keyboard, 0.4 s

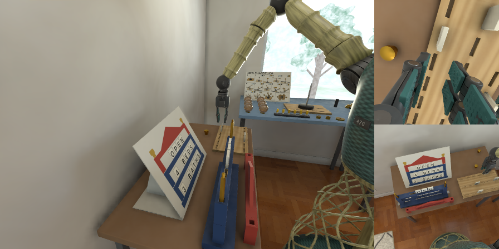R 215 414 1065, 1 100 -1, 96 -2 -28, 30. Camera 515, -1 39 92, 100 2 0

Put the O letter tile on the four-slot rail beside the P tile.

> d7 f20 w31
